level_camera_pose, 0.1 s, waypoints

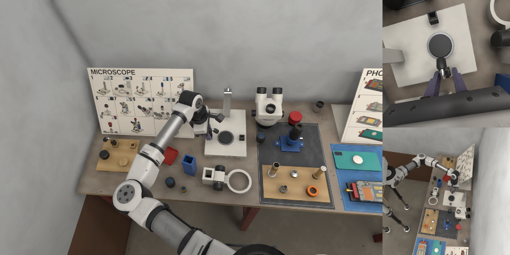R 0 871 503, 26 97 -3, -11 0 -99, 29. Base. Camera 924, -7 85 52, 100 8 0
R500718376526597497489500401029 B500500500

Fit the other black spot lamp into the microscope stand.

R499706376525597498490501400029 B500499500
